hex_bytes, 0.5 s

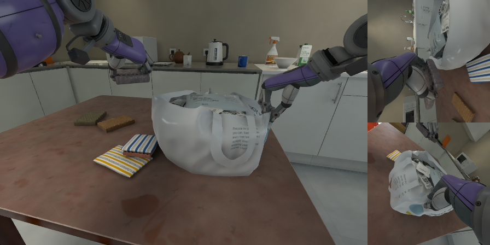R 220 161 400, -4 99 16, -75 -14 64, 0, tips 14 40 125, 20 50 126, 4 47 126, -12 47 122. L -151 72 485, -30 69 66, -90 3 -44, 64, tips 15 -7 124, 21 -85 125, 4 -86 126, -12 -79 122. Head -30 24. Camera 1078, 0 41 91, 100 0 0

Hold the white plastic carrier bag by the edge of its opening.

7FF7FF800800800800FFF8008008008008008008008008008008008009FE33B5E79E37D19987E3800800800800800800800800800800800800800800
